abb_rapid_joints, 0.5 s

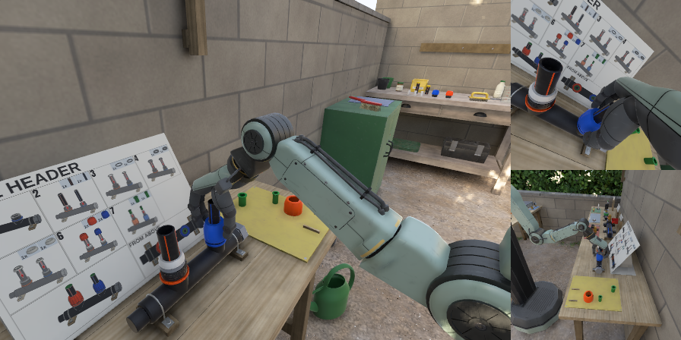R joints -5 19 99 0 -80 -1, 684 76 108, 0 -1 -100, 99 11 0, 54, tips 19 19 149, 31 92 150, 8 92 150, -13 48 75. Torso joints 730. Base. Camera 287 359 475, 63 -65 -43, -71 -70 2
MoveAbsJ [-5.3,18.6,98.6,0.4,-80.4,-1.1], vmax, fine, tool0;
g_MoveTo 54.3;
Set_thumb [18.8,18.8,149.0];
Set_index [30.6,92.1,150.0];
Set_middle [8.2,92.4,150.3];
Set_ring [-13.3,48.4,75.1];
Set_torso [730.3];
Set_base [0.0,0.0,0.0];

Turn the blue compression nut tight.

MoveAbsJ [3.0,25.4,87.7,28.1,-88.2,-45.8], vmax, fine, tool0;
g_MoveTo 53.4;
Set_thumb [19.6,20.1,149.0];
Set_index [30.6,92.2,150.0];
Set_middle [8.2,92.0,150.3];
Set_ring [-13.3,48.4,79.8];
Set_base [-0.1,0.0,0.0];
